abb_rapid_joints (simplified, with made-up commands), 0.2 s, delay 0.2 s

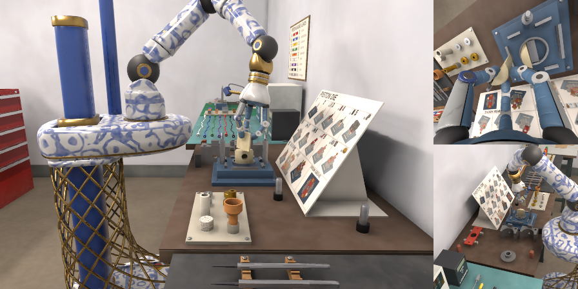R joints -2 41 -53 109 24 52 -83, 346 -296 149, -23 -10 -97, 89 37 -25, 19, tips 0 -19 147, 14 8 146, -15 9 145. Torso joints 572. Base. Camera 58 -1147 337, 22 95 -24, 97 -23 -1
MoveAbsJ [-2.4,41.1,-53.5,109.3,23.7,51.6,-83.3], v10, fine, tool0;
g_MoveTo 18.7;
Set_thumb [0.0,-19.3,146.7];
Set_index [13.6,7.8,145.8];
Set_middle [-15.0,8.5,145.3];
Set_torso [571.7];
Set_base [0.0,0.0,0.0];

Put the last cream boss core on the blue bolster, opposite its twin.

MoveAbsJ [-11.4,30.8,-51.1,120.6,14.0,39.5,-101.7], v300, fine, tool0;
g_MoveTo 3.6;
Set_thumb [0.0,-3.9,139.1];
Set_index [5.5,-5.0,138.8];
Set_middle [-10.3,-1.4,141.2];
